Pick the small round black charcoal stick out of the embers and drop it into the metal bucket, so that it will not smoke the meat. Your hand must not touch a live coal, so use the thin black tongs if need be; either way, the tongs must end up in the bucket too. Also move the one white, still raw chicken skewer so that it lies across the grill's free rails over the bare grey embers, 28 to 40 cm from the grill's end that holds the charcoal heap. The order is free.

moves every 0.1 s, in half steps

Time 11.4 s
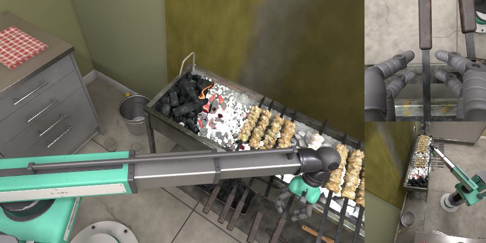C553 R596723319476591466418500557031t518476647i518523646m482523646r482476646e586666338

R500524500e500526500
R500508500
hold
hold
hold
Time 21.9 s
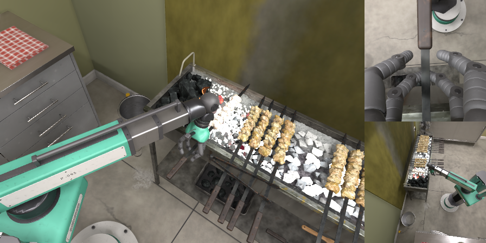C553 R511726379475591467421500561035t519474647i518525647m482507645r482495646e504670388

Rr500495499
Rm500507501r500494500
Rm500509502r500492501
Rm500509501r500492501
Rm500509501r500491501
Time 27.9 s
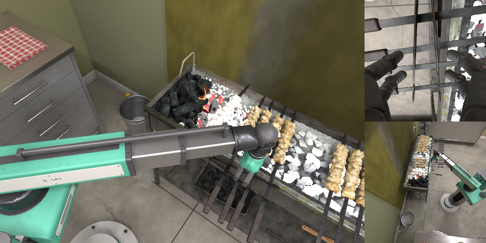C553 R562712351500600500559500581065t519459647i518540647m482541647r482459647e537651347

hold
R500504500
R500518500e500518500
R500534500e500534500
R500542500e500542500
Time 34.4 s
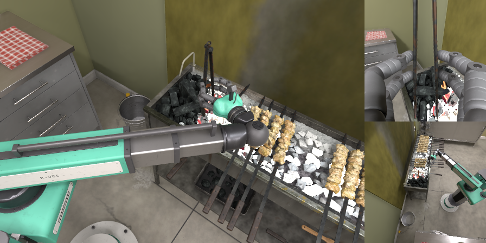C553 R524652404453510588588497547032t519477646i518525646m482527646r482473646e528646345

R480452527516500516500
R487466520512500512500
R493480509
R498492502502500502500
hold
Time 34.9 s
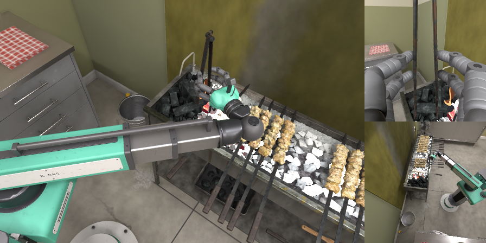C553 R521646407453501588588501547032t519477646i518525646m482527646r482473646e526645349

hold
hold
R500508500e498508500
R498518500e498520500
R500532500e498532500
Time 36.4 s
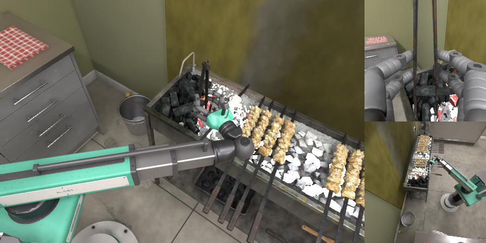C553 R521674407453502588588500547032t519477646i518525646m482527646r482473646e526672349

R500548500e498542498
R500548500e498542498
R500540500e498544498
R500528500e498536498
R498514500e498518498
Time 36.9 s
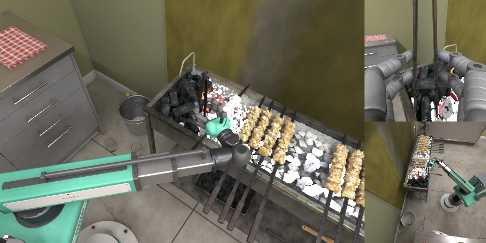C553 R521684407453500588588500547032t519477646i518525646m482527646r482473646e526684349

hold
hold
hold
hold
R491500520
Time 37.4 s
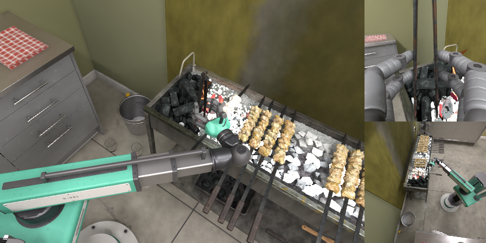C553 R521684407453500588588500547032t519477646i518525646m482527646r482473646e525684349

R482500539500498500500
R478500544500496500500
R483500535
R489500520500498500500
hold
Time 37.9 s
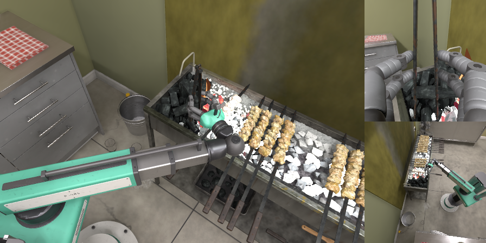C553 R516684417451500587587500549032t519477646i518525646m482527646r482473646e522684357

R500500500
hold
hold
R500510500e500510500
R500526500e500528500
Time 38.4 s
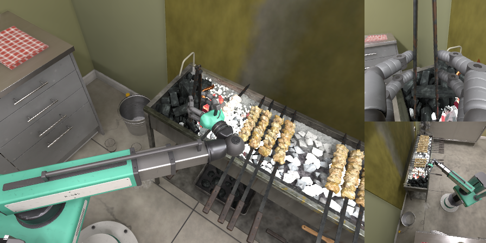C553 R516686417451500587587500549032t519477646i518525646m482527646r482473646e523685357

R500542500e500538500
R500550500e500544500
R500552500e500544500
R500546500e500544500
R500534500e500540500
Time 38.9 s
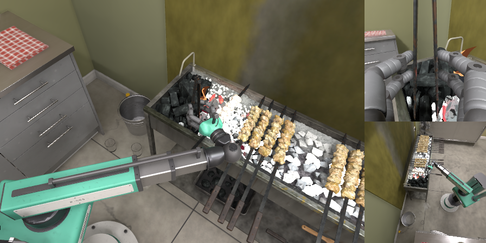C553 R516698417451501587587500549032t519477646i518525646m482527646r482473646e523697357

R500518500e500522500
hold
hold
hold
hold
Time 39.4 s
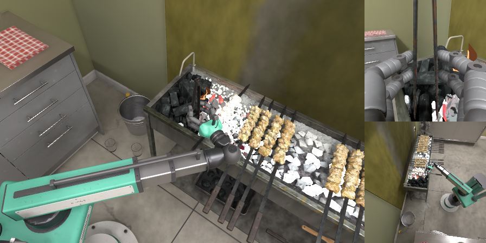C553 R516700417451500587587500549032t519477646i518525646m482527646r482473646e523699357

hold
Rt500503499i500496499m500496499r500504499
Rt500509497i500487497m500488497r500513497
Rt500515494i500478493m500479493r500521493
Rt500515495i500479493m500480493r500520493
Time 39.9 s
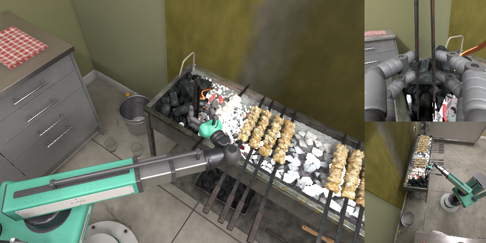C553 R516700417451500587587500549023t519481645i518520645m482521645r482479644e523699357

hold
Rm500484494
Rt500512495
hold
R500498500
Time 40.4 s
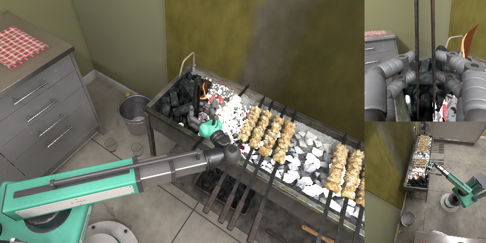C553 R516699417451500587587500549022t519481645i518520645m482521645r482479644e523699357

R500492500e500492500
R500478500e500476500
R500462500e500464500
R500448500e500458500
R500440500e498456500
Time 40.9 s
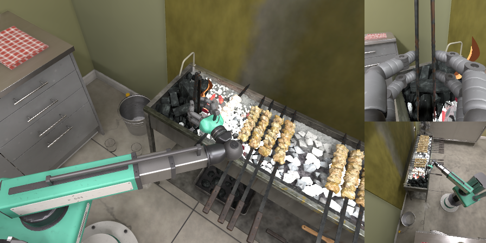C553 R517690417451499587587500549022t519481645i518520645m482521645r482479644e523692357

R500446500e498456500
R500452500e498456498
R500452498e498458498
R500450498e498456498
R498456500e498458500
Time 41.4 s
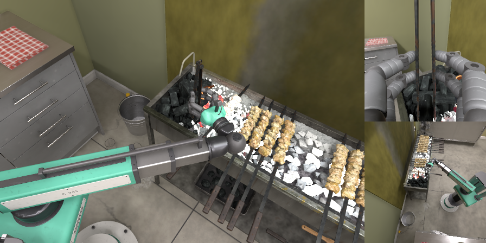C553 R517678416451499587587500549022t519481645i518520645m482521645r482479644e523680357

R498468500e498460500
R500484500
hold
hold
hold
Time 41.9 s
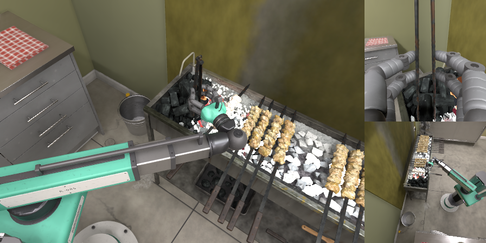C553 R516675416451500587587500549022t519481645i518520645m482521645r482479644e523675357

hold
hold
hold
R478500499
R451500497
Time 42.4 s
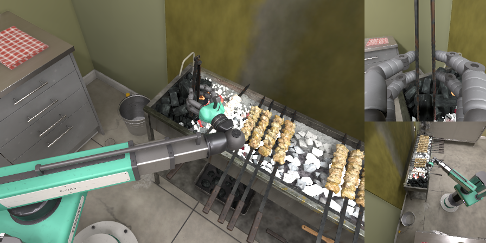C553 R513675416451500587587500549022t519481645i518520645m482521645r482479644e521675357

R420498496
R402498496
R393500500
R396500505
R397500517
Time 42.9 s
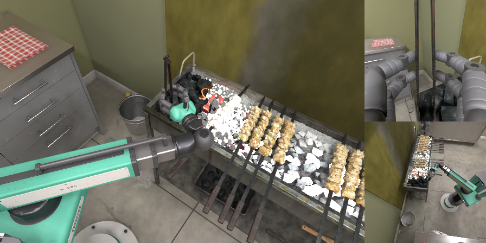C553 R486675417451500587587500549022t519481645i518520645m482521645r482479644e495675356

R399498529
R403500539500500500500
R410500550
R429500569
R448502587500502500500
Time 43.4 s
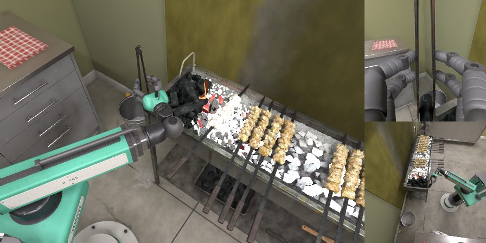C553 R464675429451500587587500549022t519481645i518520645m482521645r482479644e471675365

R453504594498502498500
R449504592
R446506589498502498500
R442508587496502499500
R436508584496502499500
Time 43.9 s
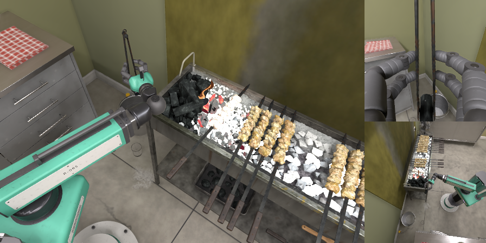C553 R447677456452503588588501548022t519481645i518520645m482521645r482479644e459675384

R433508581496502499500
R428510575495502497500
R426512574495502497500
R421514570493500497500
R421514568493500497500i500481492m500485495r500517493
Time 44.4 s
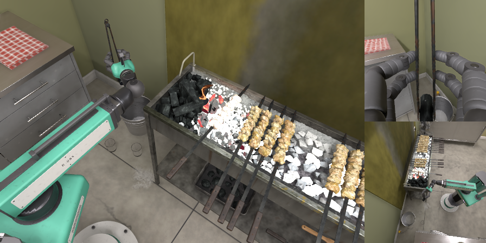C553 R426680476453508588588500547022t519481645i518520645m482521645r482479644e442675400

R434516572493502497500
R449516582492502497500
R472518595491502495500
R489516603493502495500
R497514606493502497500
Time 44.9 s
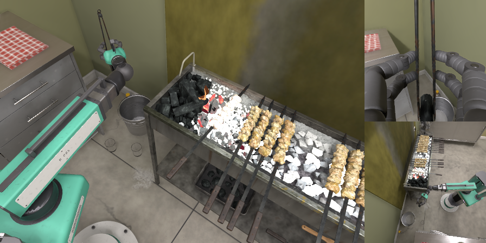C553 R416684501455516588589500545022t519481645i518520645m482522645r482479644e433675421

R497514606493502497500
R495514604493500497500
R495512604493500497500
R497512604493502497500
R495510604
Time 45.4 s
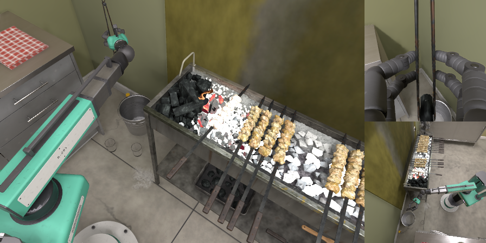C553 R415688530457522587590501544022t519481645i518520645m482522645r482479644e433675450

R495508604495502497500
R495510606
R495508606496500499500
R495506604496500499500
R496504596
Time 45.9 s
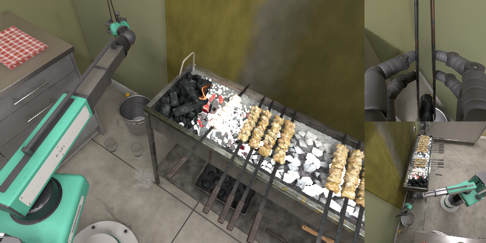C553 R413691559458526587590500544022t519481645i518520645m482522645r482479644e432675479

R498502583
R497500565
R497500545
R499500522
hold
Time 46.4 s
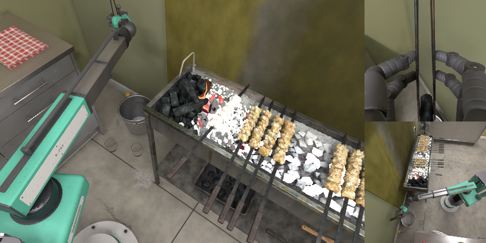C553 R413691573458526587590500544022t519481645i518520645m482522645r482479644e432675495

hold
hold
R500500500
hold
hold
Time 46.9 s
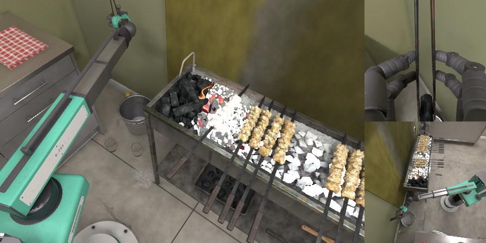C553 R413691573458526587590500544022t519481645i518520645m482522645r482479644e432675495

R500506500
R500514500e500514500
R500522500e500520500
R500528500e500526500
R500534500e500534500
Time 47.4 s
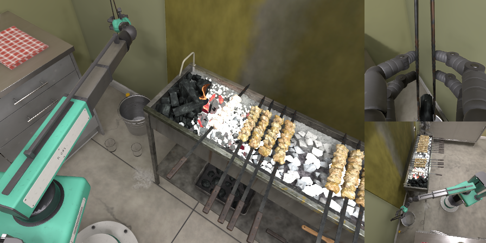C553 R413696573458526587590500544022t519481645i518520645m482522645r482479644e432679495

R500540500e500538500
R500546500e500542500
R500554500e498544500
R500556500e498544502
R500552498e500542500
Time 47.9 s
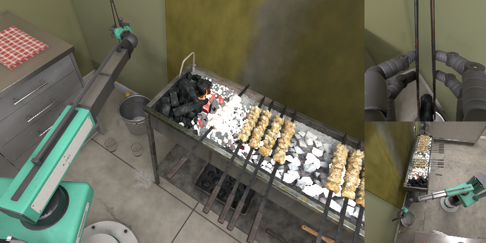C553 R413709573458528586590500544022t519481645i518520645m482522645r482479644e432691495

R500550498502500502500e500542500
R500548500e500544500
R500550500e500544500
R500548500e500544500
R500548500e500542500
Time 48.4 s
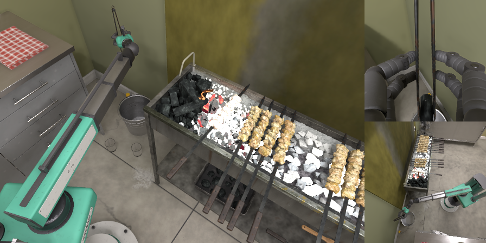C553 R412722573458528586590500544022t519481645i518520645m482522645r482479644e432704495

R500548500e500544500
R500548500e500542500
R500548500e500542500
R500550500e500544500
R500550500e500544500
